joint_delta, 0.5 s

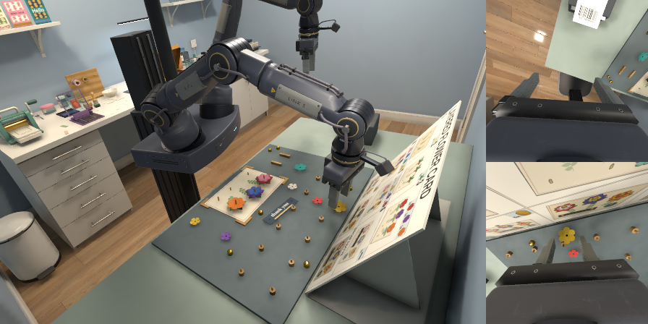R joints 3 62 -22 46 3 74 12, 628 -317 47, -7 7 -99, -43 -90 -3, 47. L joints -22 23 -9 89 -17 73 19, 469 162 228, 0 0 -100, 0 -100 0, 110. Torso joints 503. Base. Camera 653 -888 522, -37 76 -53, 92 36 -13

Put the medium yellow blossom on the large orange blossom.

R535543523424515576462500 B500500500
